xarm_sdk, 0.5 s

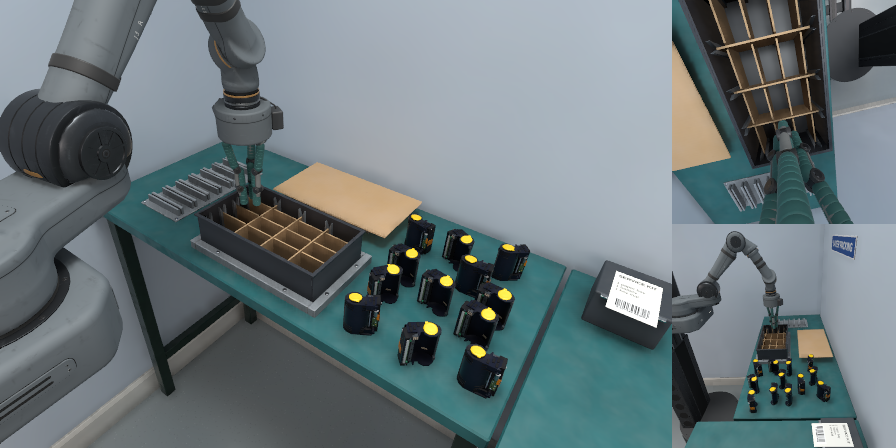R 540 105 117, 1 0 -100, -87 -49 -1, 14. Base. Camera -11 -466 613, 68 45 -58, 57 -82 4
arm.set_servo_cartesian([540.4, 104.9, 117.0, -179.5, -0.2, -60.8])
arm.set_gripper_position(96)
base.move(0.0, 0.0, 0.0)

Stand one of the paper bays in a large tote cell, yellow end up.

arm.set_servo_cartesian([540.2, 104.9, 119.0, -179.6, -0.1, -60.8])
base.move(0.0, -3.8, 0.0)
